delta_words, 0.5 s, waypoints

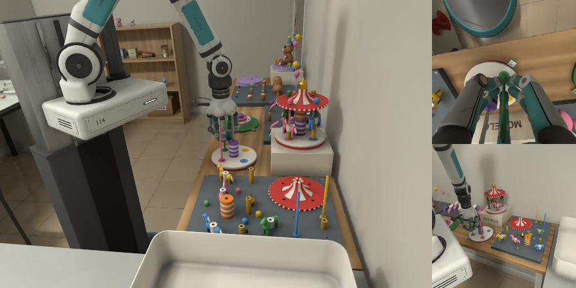R -6 475 970, 0 100 -1, 96 0 29, 17, tips 0 -16 147, 16 -5 147, 9 13 147, -10 13 147, -16 -5 147. Base. Camera 533, -3 46 89, 100 7 0

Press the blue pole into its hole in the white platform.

R right 8 up 129 near 24 tipaway 0 close 1t500500500i500500500m500500500r500499500l499500500 B500500500
